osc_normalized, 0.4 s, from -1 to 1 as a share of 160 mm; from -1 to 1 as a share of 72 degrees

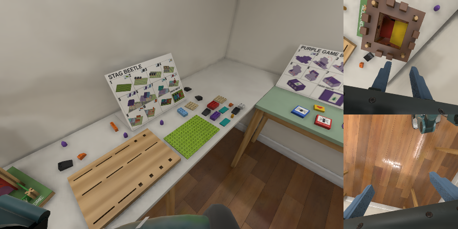R 271 -388 281, 1 1 -100, 0 100 1, 110. L 219 693 260, 0 0 -100, 7 100 0, 37. Base. Camera 110 22 583, 72 20 -66, 27 -96 0

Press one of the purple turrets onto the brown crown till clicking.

[0.000, 0.000, 0.000, 0.000, 0.000, 0.000, -1.00, 0.585, -0.210, -0.356, 0.003, -0.003, 0.191, 0.23, 0.000, 0.000, 0.000]
